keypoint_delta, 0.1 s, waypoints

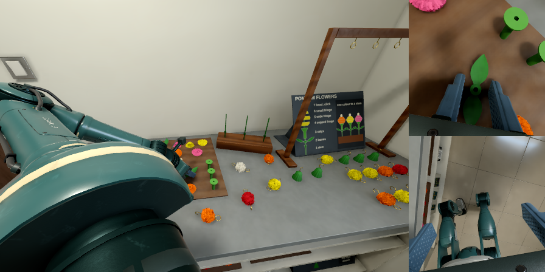R 380 123 -5, 0 100 0, 58 0 -82, 110. L -61 474 462, 44 82 38, 67 -1 -75, 31. Base. Head 55 32. Camera 497, 0 54 84, 100 0 0

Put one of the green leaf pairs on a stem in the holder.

R500501500 L499500500498499504505500496 B500500500 E496499
